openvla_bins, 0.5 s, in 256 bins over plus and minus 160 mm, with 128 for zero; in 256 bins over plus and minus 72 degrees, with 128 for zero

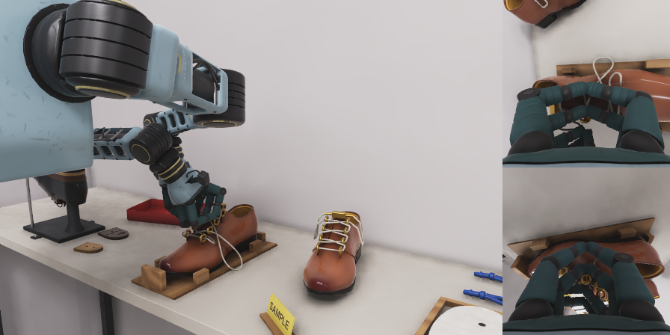R -148 113 1024, 28 96 5, 70 -24 67, 0, tips 19 -6 131, 19 6 132, -19 6 131, -19 -7 131. L -83 118 961, 56 76 33, -52 64 -57, 0, tips 19 5 108, 19 -5 109, -19 -5 109, -19 6 109. Base. Camera 396, -2 -98 -18

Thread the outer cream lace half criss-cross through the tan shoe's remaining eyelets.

128 128 128 128 128 128 1 128 128 128 128 128 128 128 128 128 128 128 128 125 128 130 128 130 129 0 128 128 128 128 128 128 128 128 128 128 128 128 128 128 128
